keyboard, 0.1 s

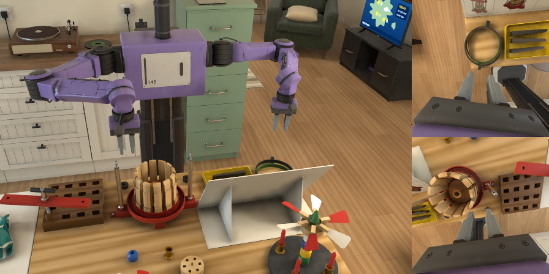R -240 758 1044, 0 100 -1, -97 0 -23, 26. L 326 811 1293, -1 100 -5, -100 -1 4, 31. Base. Camera 1019, 2 56 83, 100 -3 0

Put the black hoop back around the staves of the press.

R> a21 r7 w13 L> f26 w8 k1 z3
